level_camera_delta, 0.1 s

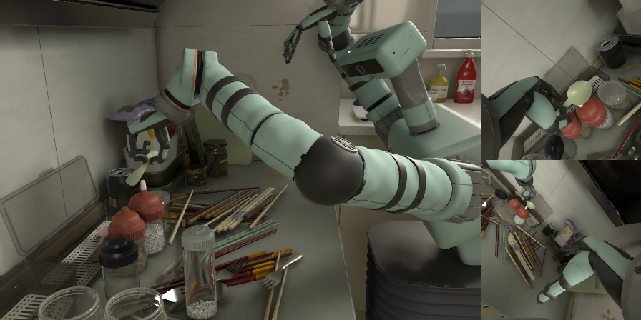R 156 56 946, 0 100 0, -99 0 14, 81, tips 13 -10 103, 18 89 104, 3 90 105. L -178 233 731, -6 100 0, 99 6 -12, 0, tips 14 -29 90, 16 -45 92, 6 -37 56. Camera 417, 0 29 96, 100 2 0

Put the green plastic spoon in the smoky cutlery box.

R500500500500500500500 L448503491500485504501t501497499i500502499m500500500
